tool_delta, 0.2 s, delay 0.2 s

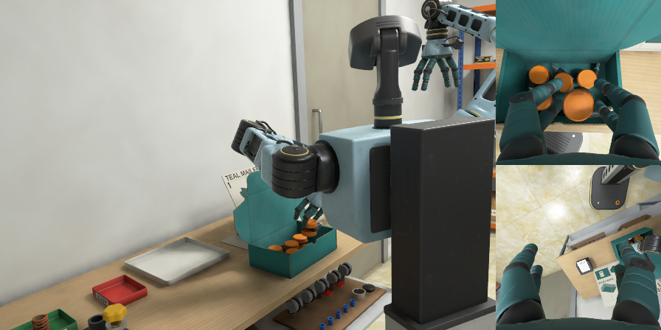R 573 67 1326, 0 100 0, -93 0 -38, 112, tips 19 -66 131, 19 66 131, -19 66 131, -19 -66 131. L 159 473 1352, -42 82 38, 67 0 74, 42, tips 19 29 131, 19 -29 131, -19 -30 131, -19 30 131. Base. Camera 607, -2 20 98, 100 7 0

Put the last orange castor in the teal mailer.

R500500500500500500500 L464500554499500500501t500500500i500500500m500512498r500488497 B500500500
